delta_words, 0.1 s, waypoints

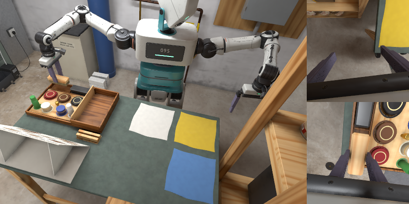R -526 798 918, 0 100 1, -24 0 -97, 45. L 531 745 667, 0 100 0, -100 0 9, 128. Base. Camera 898, 5 73 69, 100 -7 0

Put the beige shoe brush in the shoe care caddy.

R right 1 down 18 tipaway 0 close 5 L right 0 tipaway 0 B500500500
